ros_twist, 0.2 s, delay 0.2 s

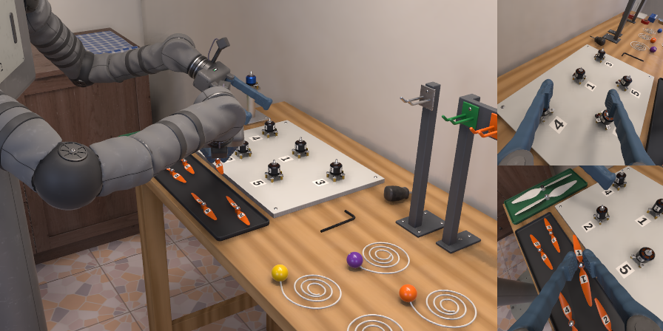R 520 25 904, -7 73 -68, 100 10 0, 10. L 602 231 927, 78 -43 -45, -48 -88 0, 90. Camera 608 -1241 1520, -1 89 -45, 100 1 -1

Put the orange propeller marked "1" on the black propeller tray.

right_twist: {linear: {x: -0.006, y: -0.002, z: -0.033}, angular: {x: 0.00, y: 0.04, z: -0.02}}
right_gripper: {position: 0.007}
left_twist: {linear: {x: 0.003, y: 0.000, z: -0.002}, angular: {x: 0.00, y: 0.00, z: 0.00}}
left_gripper: {position: 0.090}
